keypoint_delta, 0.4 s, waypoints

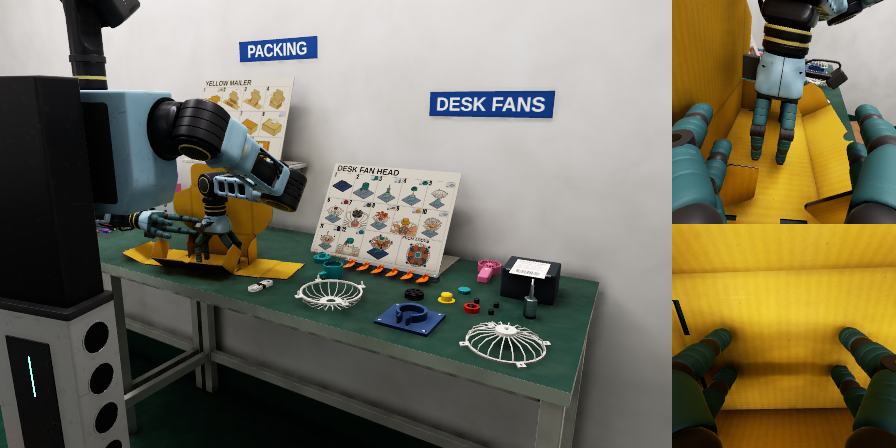R -339 439 1344, 0 100 0, -95 0 32, 86, tips 18 -50 131, 19 52 131, -19 50 131, -19 -51 131. L -448 353 1372, 94 10 -33, -31 -16 -94, 112, tips 19 66 131, 19 -66 131, -19 -57 134, -19 66 131. Base. Camera 455, 0 24 97, 100 0 0

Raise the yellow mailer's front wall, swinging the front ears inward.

R502509500486501504514500495t500501501i500495500m500498501r500501500 L500510500500493499500504497t500500500i500499499m500490497r500501499 B500500500
